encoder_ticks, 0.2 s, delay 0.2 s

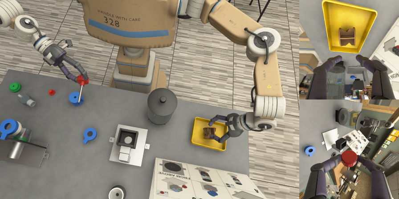R joints 125 61 -113 135 -23 -2 91, 391 -105 1121, 42 78 -47, -5 54 84, 32, tips 0 -25 145, 0 24 146. L joints 108 49 -127 55 -67 49 -73, 455 432 931, 5 -45 -89, 99 10 1, 36, tips 0 26 146, 0 -26 147. Torso joints 487. Base. Camera 680 161 1740, -37 -2 -93, -14 99 3
3469,2738,759,3587,1786,2030,3087,32,0,-25,145,0,24,146,3275,2604,600,2675,1288,2603,1215,36,0,26,146,0,-26,147,487,0,0,2048

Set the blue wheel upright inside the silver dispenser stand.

3469,2738,759,3587,1786,2030,3087,17,0,17,121,0,-32,102,3353,2566,701,2772,1212,2575,1338,13,0,15,146,0,-14,146,487,0,0,2048
